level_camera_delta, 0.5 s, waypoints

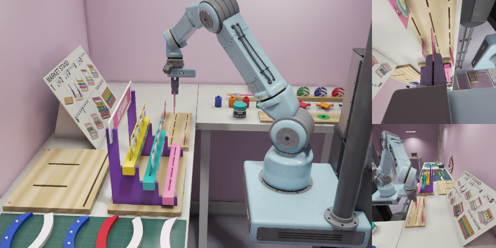R -41 530 1381, -1 97 -26, 100 0 -5, 1. Base. Camera 1498, 0 44 90, 100 0 0

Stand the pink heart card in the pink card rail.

R511469413500500500499 B500500500
